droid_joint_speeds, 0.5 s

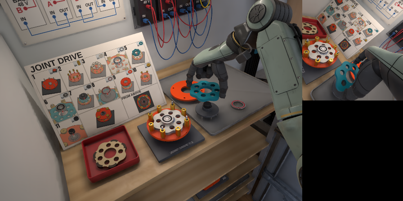R joints 26 7 118 28 -96 -39, 541 -102 131, 2 0 -100, 92 39 2, 67, tips 19 -2 149, 20 116 151, 8 54 76, -13 51 67. Torso joints 681. Base. Camera 155 265 504, 72 -31 -62, -48 -87 -11

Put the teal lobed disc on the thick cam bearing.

[-0.26, 0.05, -0.07, 0.20, -0.16, -0.32, 0.55, 0.000, 0.000, 0.000, 0.000, 0.000, 0.000, 0.000, 0.000, 0.000, 0.000, 0.000, 0.000, 0.000, 0.000, 0.000, 0.000]
